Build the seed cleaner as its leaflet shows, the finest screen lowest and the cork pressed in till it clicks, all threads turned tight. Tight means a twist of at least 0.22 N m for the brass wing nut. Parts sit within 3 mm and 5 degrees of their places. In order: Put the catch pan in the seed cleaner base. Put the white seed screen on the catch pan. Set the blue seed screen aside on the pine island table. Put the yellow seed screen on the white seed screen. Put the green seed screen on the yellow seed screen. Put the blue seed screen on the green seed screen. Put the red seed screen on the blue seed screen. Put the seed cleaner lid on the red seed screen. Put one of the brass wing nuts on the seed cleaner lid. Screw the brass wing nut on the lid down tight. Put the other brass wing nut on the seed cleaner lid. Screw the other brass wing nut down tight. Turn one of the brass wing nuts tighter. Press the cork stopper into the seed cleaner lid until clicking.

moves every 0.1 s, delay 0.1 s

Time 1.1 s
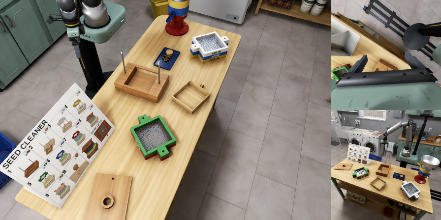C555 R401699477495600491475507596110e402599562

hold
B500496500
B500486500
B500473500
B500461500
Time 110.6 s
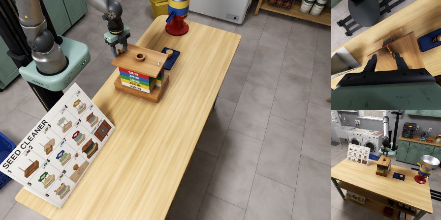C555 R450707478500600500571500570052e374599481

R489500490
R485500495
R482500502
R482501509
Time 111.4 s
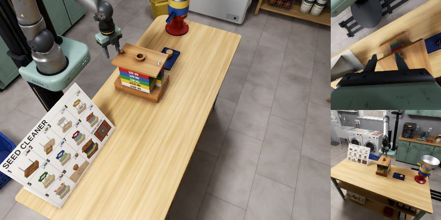C555 R440707480500600500571500570052e365598485

R512500511
R516500505
R518501498
R517501491
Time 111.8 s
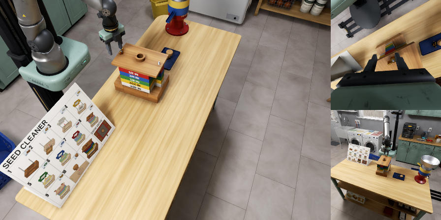C555 R444707484500600500571500570051e369598484

R514500485
R509500482
R501500483
R495500486
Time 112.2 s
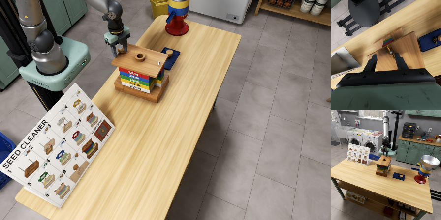C555 R450708478500600500571500570052e374599481

R489500490
R484500495
R481500502
R482501508
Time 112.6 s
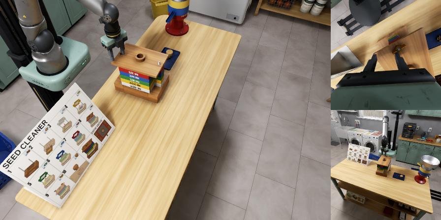C555 R445708475501600500571499570052e369598483

R486501514
R491500518
R498500518
R506500515
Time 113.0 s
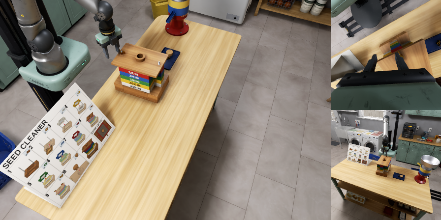C555 R440708480500600500571500570052e365598485

R512500510
R516500505
R518501498
R518501496
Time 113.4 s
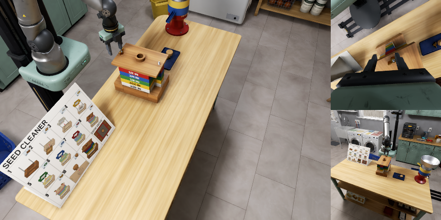C555 R444708484500600500571500570051e369598484

R515501501
R511502505
R505501504
R501500501
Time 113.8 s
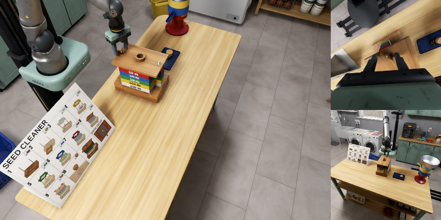C555 R450708485500600500571500570052e375599482

hold
hold
hold
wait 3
R499500499500477500500
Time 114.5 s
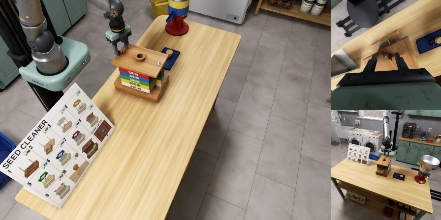C555 R450708485500600500571500570052e375599482

R499500499500454500500
R500500500500448500500
R501499500500451500500
R501493501500469500500
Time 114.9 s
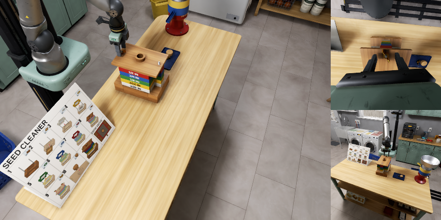C555 R450708485500600500506500600052e375599482

R502486504500489500500
R507484514500494500500
R514486525500491500500
R520493535500487500500
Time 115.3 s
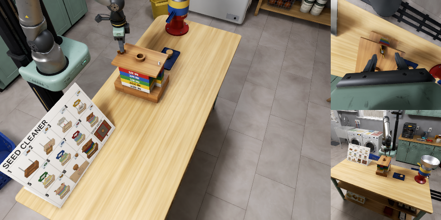C555 R453702491500600500489500599052e375599483

R524498541500484500506
R526503543500483500500
R527506541500483500500
R528511536500483500500
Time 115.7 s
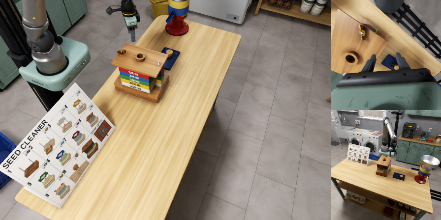C555 R463702507500600500467500594058e384601483

R530517531500483500500
R531524524500483500500e543521498
R531529519500483499500
R532533514501483499500
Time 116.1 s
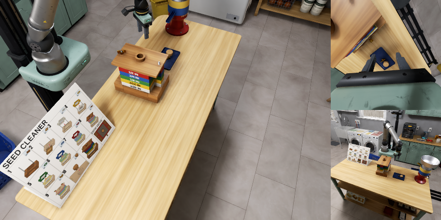C555 R476711520499600499443500582058e403609483

R532537512501483500500
R533539509500484500500
R532538508500484499500
R532538508500483499500
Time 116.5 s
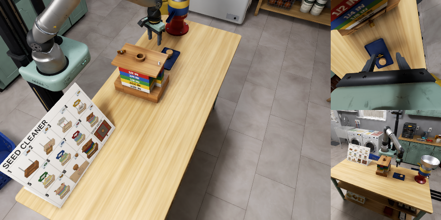C555 R491727525499600500424500565058e421623484

R532538508500483499500
R530539508500485499500
R525537506500487499500
R515529503500492500500
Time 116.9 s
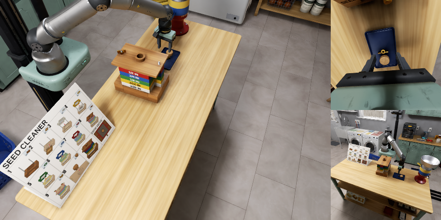C555 R505746529500600500410500543058e438644488

R506519500
R502509499
R501503500501500499500
R500500500
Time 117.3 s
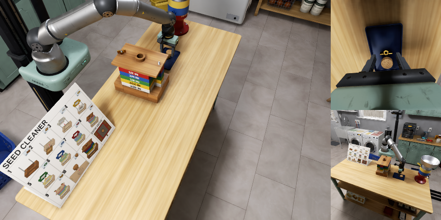C555 R507752530500600500409500540058e441648488

hold
R500501500
R500507500
R500513500
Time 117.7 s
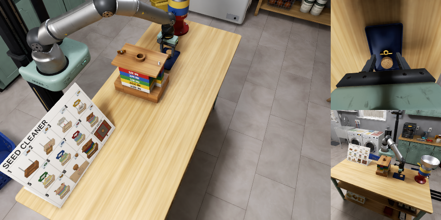C555 R507753529500600500409500541058e441648488

R500516500499499500500
R500514500
R499509500
R500503500
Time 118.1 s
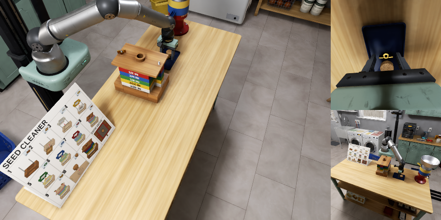C555 R507758529500600499408500540058e442651489

hold
hold
R500500500500500500460
R500500500500500500460
R500500500500500500460
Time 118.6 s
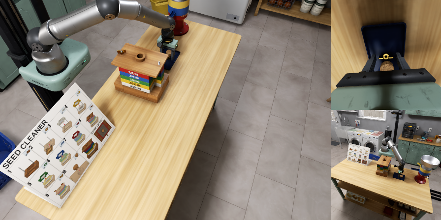C555 R507759530500600499408500540043e442651489

R500500500500500500490
R500498500500500500490
R500491500500500500490
R499483498
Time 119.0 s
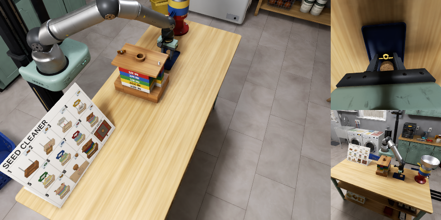C555 R507757530500600499408500540041e442650489

R498471490500501500500
R497462481
R495458473501502500500
R494459468
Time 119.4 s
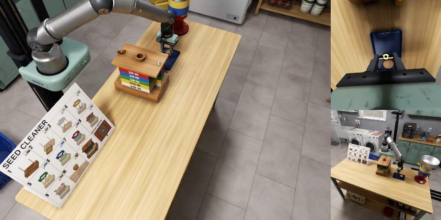C555 R506742522501600500409501541041e436640483

R495460466500502501500
R495460467500503501500
R494460467e479479480
R494459466500502500500e479480481
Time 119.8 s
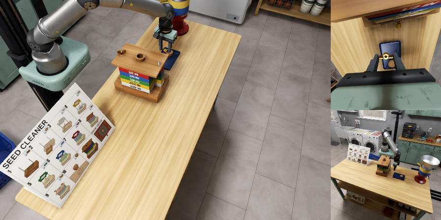C555 R503723507500600500410500544041e426629474

R494460466500503500500e479481485
R494460467e480483488
R495460467499502501500e481486489
R495461466500503501500
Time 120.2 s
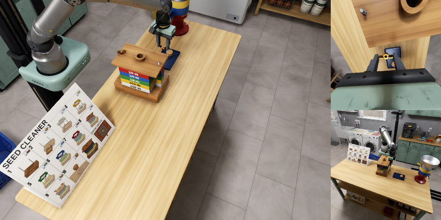C555 R501707494501600500412501547041e419623469

R493467461
R492476456500502500500
R493490457
R494502463500502500500
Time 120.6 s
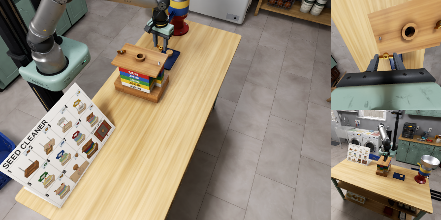C555 R498695473500600500413500550041e410617462

R496511477
R499513490
R500509497
hold
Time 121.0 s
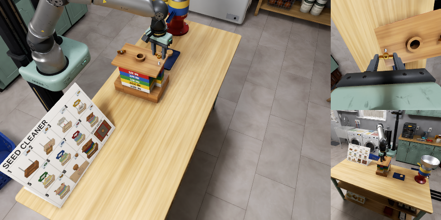C555 R497699467500600500414500551041e409617460

hold
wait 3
R501503500500501500500
R501507500500502500500
R501510500500502501500
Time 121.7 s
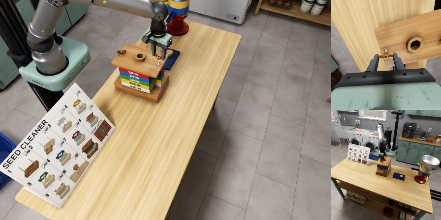C555 R497700467500600500415500552041e410618459

R500510500
R500508500
R500507500
R500506500
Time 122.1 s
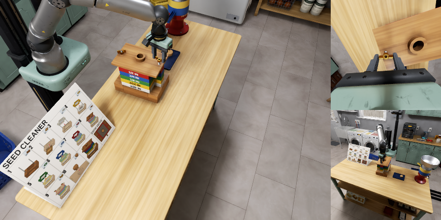C555 R497704467499600500415499553041e411619459

R500504500
hold
hold
hold
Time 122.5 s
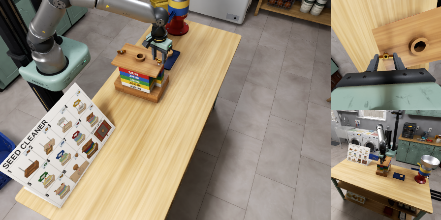C555 R497706467499600500415499553041e411619459

R500501500
R500502500
R500503500
R500504500
R500504500
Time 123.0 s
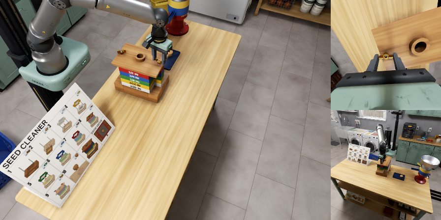C555 R497707467500600500415500553041e412619459

hold
R501501500
hold
hold
R500500500
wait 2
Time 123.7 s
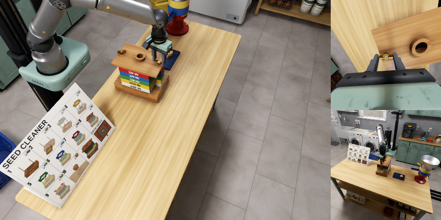C555 R497707467500600500415500553041e412620459

hold
R501500500500521500500
R501501500499541499500
R501501500499546499500
R501501500500547500500
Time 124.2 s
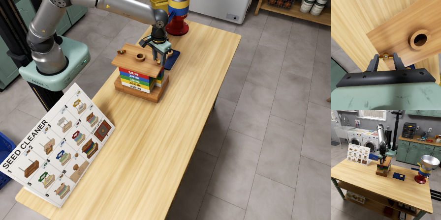C555 R497707467500600500443500582041e412618463

R501501500499547500500
R501500500499547499500
R501500500499547499500
R501500500499547500500
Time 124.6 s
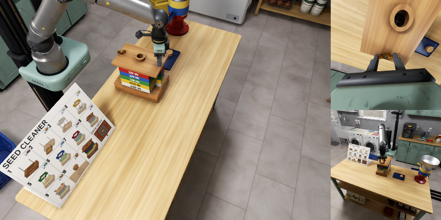C555 R497708467500600500503500600041e412617467

R501500500499547500500
R501500500499544500500
R501500500499527500500
hold
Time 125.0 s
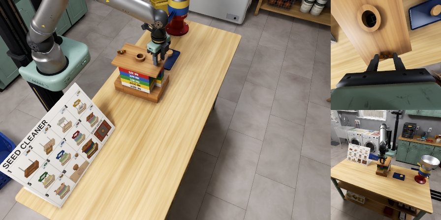C555 R497708467500600501571500571041e413617472

R501500500499501500500
hold
R501500500499499500511
hold
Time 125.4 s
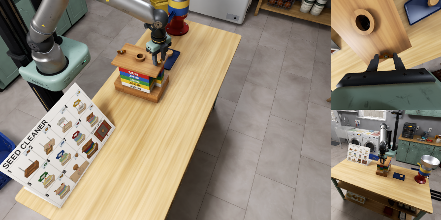C555 R497708467500600501573500568046e413617472

R499500501
R496498506
R495496514
R503497521
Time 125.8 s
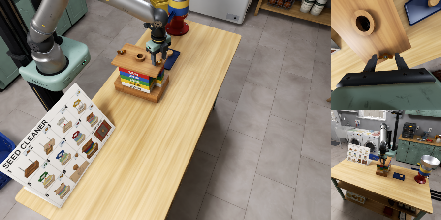C555 R496707469500600500573500569052e411616474

R512499524
R520499522
R523502515
R525505504
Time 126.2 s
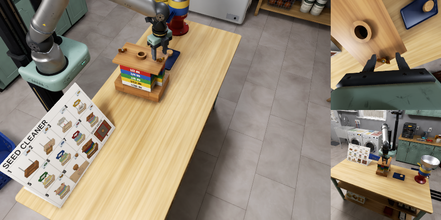C555 R498705475498600498573503568056e414617476

R523504497
R516499489501499498500
R514499482
R508501482
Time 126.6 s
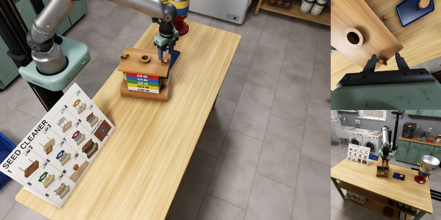C555 R505706474499600499573501568052e420622475

R498501482
R490500488
R486500495
R484501502
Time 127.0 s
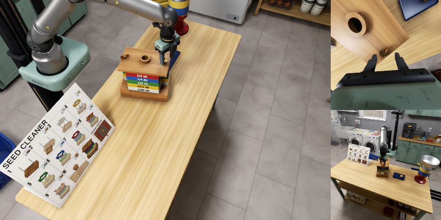C555 R504707467500600500573500569052e418621472

R484500508
R486500513
R491500516
R498500517
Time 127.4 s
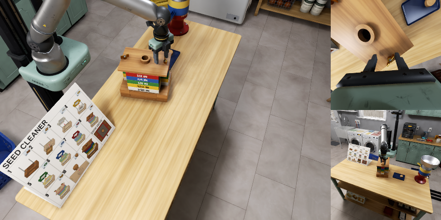C555 R498707471500600500573500569052e413617475

R504500515e503502502
R510501510
R514501505
R516500499
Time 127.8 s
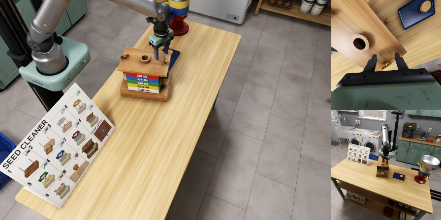C555 R501707477500600500573500569052e416619476

R516500493
R513500487
R510501484
R503500483
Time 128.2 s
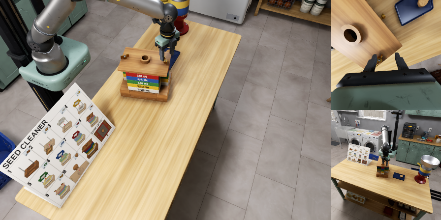C555 R507707473500600500573500569052e421623474

R496500484
R490500489
R486500495
R484500502
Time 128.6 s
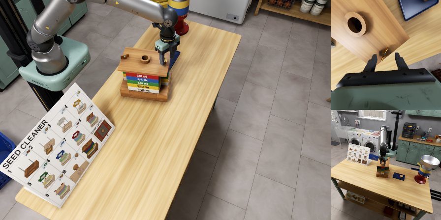C555 R505707468500600500573500569052e419622472

R483500507
R486500513
R491500517
R498500517
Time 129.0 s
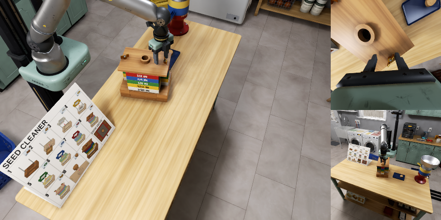C555 R498707471500600500573500569052e413617474

R504501515
R510501511
R514500506
R517500498
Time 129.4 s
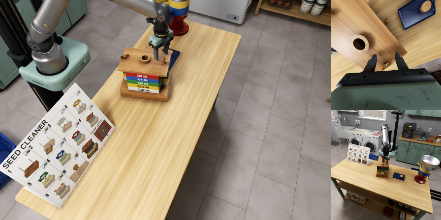C555 R501707477500600500573500569052e416619476

R517501492
R513500487
R509500483
R507500481
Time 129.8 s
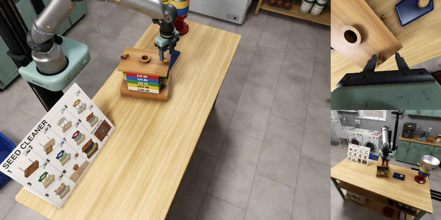C555 R506707474499600500573501568052e421623474

R498501484
R490500489
R486500494
R484500502
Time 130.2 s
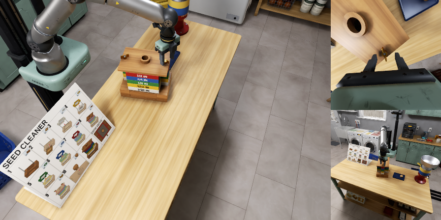C555 R505707468500600500573500569052e419622472

R483500508
R486500513
R491500516
R498500517
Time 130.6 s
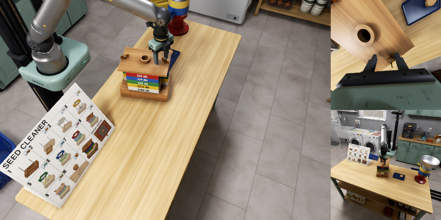C555 R498708470500600500573500569052e414617473

R504500515
R510501510
R515501506
R517500499
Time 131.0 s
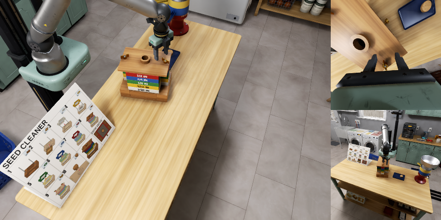C555 R501708477500600500573500569052e416619476

R516500492
R513500487
R509501484
R507501477
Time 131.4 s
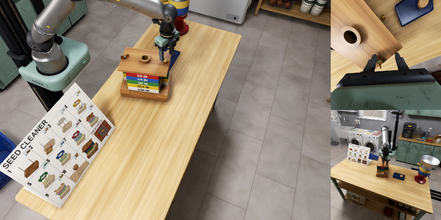C555 R505708476499600500573501569052e420622475

R501501478
R490499490
R486499495
R484501501
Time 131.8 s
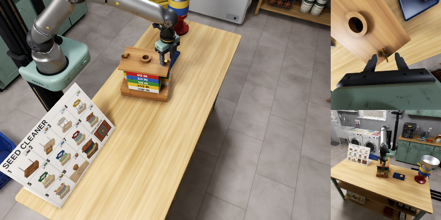C555 R505708468500600500573500569052e419622472

R483500506
R486500502
R489501494
R494501494
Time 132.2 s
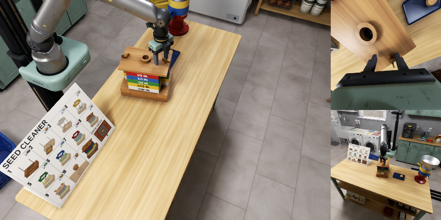C555 R498708468500600500573500569053e413617473

hold
hold
hold
hold
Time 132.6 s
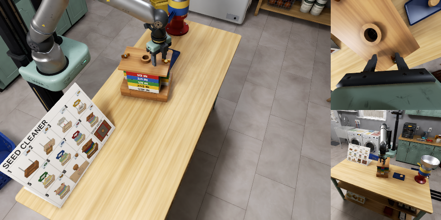C555 R497708467500600500572500569052e413617472

R501501498500499500500
R501501498500489500500
R501501498499478500500
R500500500500471500500e499501490
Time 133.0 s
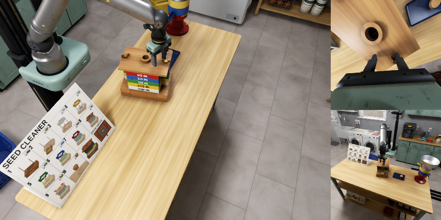C555 R497708467500600500567500574052e413617472

R500500501500470500500
R500501500500481500500
R500503501
hold
